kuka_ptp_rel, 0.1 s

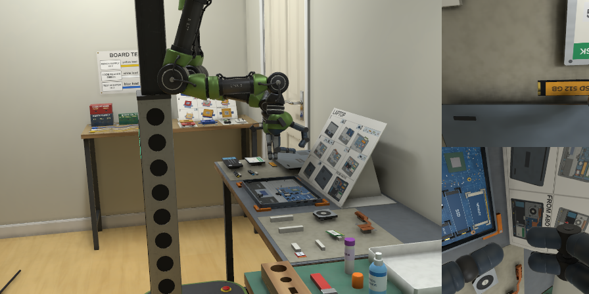R joints 11 -27 118 -10 -97 -8, 346 -299 967, 54 -16 -83, 84 5 54, 18, tips 0 -18 129, 12 17 131, -12 17 131. L joints -30 -8 88 -32 -91 -66, 362 108 864, 0 -11 -99, 17 98 -11, 126, tips 0 75 146, 12 -74 147, -12 -74 147. Torso joints 830. Base. Camera -182 -1850 1327, 16 97 -20, 98 -17 -4

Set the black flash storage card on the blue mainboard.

R: GRIP(18.5)
L: PTP_REL {A1 -0.38, A2 0.09, A3 -0.12, A4 -0.25, A5 -0.14, A6 -0.18}
